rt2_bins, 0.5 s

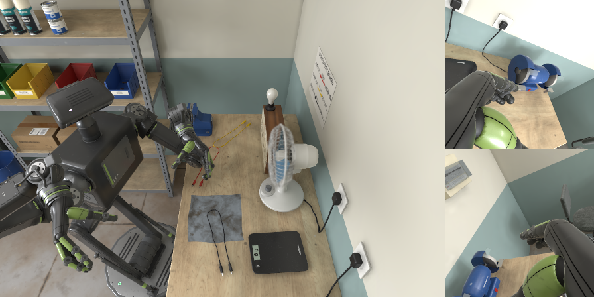R 345 -360 1374, 89 10 -45, 13 -99 5, 96, tips 15 -12 123, 21 106 124, 4 106 125, -13 107 122, -28 104 102. L 421 -28 1275, 8 -95 -30, -96 -16 23, 95, tips 15 12 123, 19 -106 124, 4 -90 124, -13 -98 123, -28 -101 104. Base. Camera 720 -561 1977, -24 66 -71, 95 32 -2

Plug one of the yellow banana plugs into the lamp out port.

0 128 128 128 128 128 128 0 128 128 128 128 128 128 128 128 128 128 128 128 128 128 128 128 128 128 128 128 128 65 128 128 128 127 128 128 130 147 95 130 159 85 132 168 91 128 128 128
